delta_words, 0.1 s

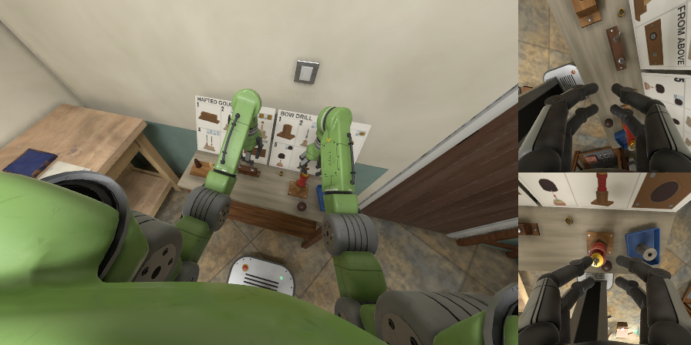R 216 597 387, 0 100 0, 98 0 -19, 32, tips 19 -24 146, 18 24 147, -18 24 146, -18 -24 147. L -34 567 426, 0 100 0, 56 0 83, 18, tips 18 17 147, 18 -17 147, -18 -17 146, -18 17 147. Base. Camera 806, 0 85 53, 100 0 0

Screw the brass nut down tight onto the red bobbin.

R left 9 down 3 away 2 ccw 7 close 1t500499500i500500500m500501500r500500500 L down 1 tipaway 0t500500500i500499500m500500500r500500500 B500500500
